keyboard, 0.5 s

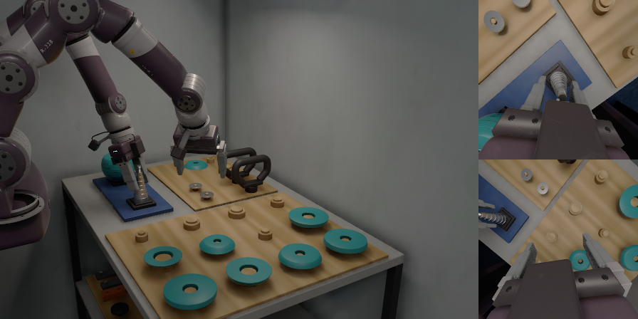R -86 405 1070, 7 91 41, 99 0 -17, 94. L -273 501 1217, 29 95 -10, -32 0 -95, 48. Base. Camera 579, 0 33 94, 100 -1 0

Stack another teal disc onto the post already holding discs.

L> d14 r86 w32 q9 l1 z5
